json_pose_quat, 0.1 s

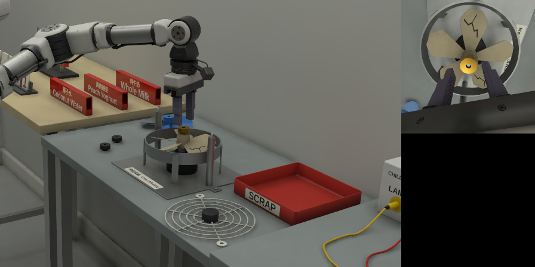R 684 -315 146, 3 -3 -100, -100 0 -3, 43. Camera -665 -1216 667, 80 50 -33, 55 -84 5
{"arm": {"position": [0.684, -0.315, 0.146], "rotation": [0.002, -0.707, 0.707, -0.021], "gripper": 0.043}}

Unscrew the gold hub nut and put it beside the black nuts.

{"arm": {"position": [0.685, -0.315, 0.135], "rotation": [-0.001, -0.675, 0.737, -0.001]}}
